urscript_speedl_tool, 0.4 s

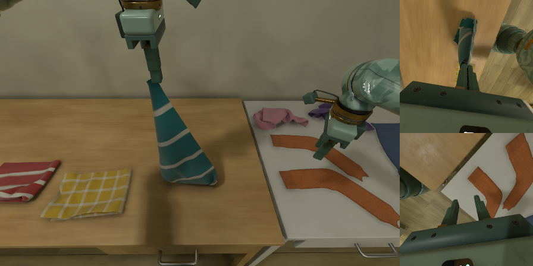R 335 377 312, 0 100 1, 51 -1 86, 36. L -92 175 347, 0 100 0, 1 0 -100, 1. Base. Head 0 45. Camera 1408, 0 71 71, 100 0 0

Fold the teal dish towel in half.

speedl(in_tool([0.000, 0.000, 0.000, 0.00, 0.00, 0.00]), a=5) # right
rq_move(171) # right
speedl(in_tool([-0.042, 0.000, -0.066, 0.00, 0.00, 0.00]), a=5) # left
rq_move(251) # left
set_base([0.000, 0.000, 0.000])
set_head([0.00, 0.00])
